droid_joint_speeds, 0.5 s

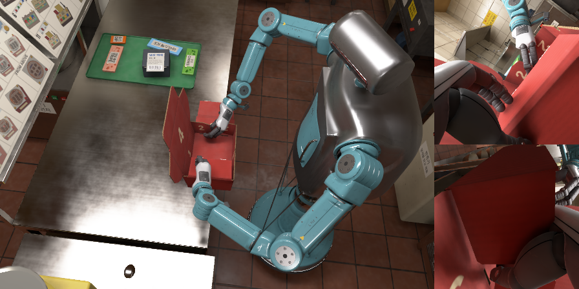R joints 80 41 -125 99 120 16 -91, 482 -102 876, 64 15 -75, -3 98 17, 12, tips 14 34 124, 21 61 126, 4 60 126. L joints 36 39 -43 87 107 -50 -83, 490 121 936, 27 -43 -86, -5 89 -46, 51, tips 15 -12 125, 21 -79 125, 4 -78 125. Torso joints 381. Base. Camera 407 751 2115, 2 -54 -84, -99 -11 4

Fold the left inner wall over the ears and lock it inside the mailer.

[0.03, 0.01, -0.05, 0.07, 0.06, 0.16, -0.13, 0.86, 0.000, 0.003, 0.000, 0.000, -0.002, 0.000, 0.000, 0.000, 0.000, 0.01, 0.00, -0.01, 0.00, -0.02, 0.00, 0.02, 0.48, 0.000, 0.000, 0.000, 0.000, 0.000, 0.000, 0.000, 0.000, 0.000, 0.000, 0.000, 0.000, 0.000]
